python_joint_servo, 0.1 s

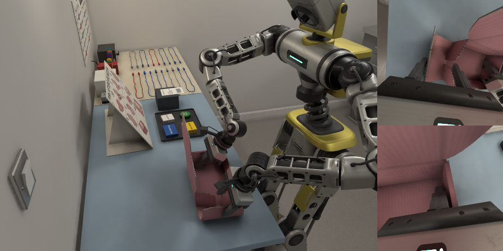R joints 82 2 -125 93 42 -78 116, 456 -22 25, 61 -20 -77, -12 -98 16, 0. L joints 51 63 -71 105 75 -52 34, 459 233 69, 30 -36 -88, -12 -93 34, 62. Torso joints 452. Base. Camera 744 890 789, -23 -82 -52, -96 29 -3
right.servo_j([1.425, 0.036, -2.182, 1.629, 0.730, -1.367, 2.026])
right.gripper.move(0.000)
left.servo_j([0.894, 1.096, -1.239, 1.825, 1.316, -0.899, 0.597])
left.gripper.move(0.062)
torso.move(0.452)
base.move(0.000, 0.000, 0.000)

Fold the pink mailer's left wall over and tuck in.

right.servo_j([1.404, 0.026, -2.202, 1.615, 0.694, -1.370, 2.061])
left.servo_j([0.963, 1.076, -1.254, 1.894, 1.292, -0.962, 0.700])
left.gripper.move(0.060)
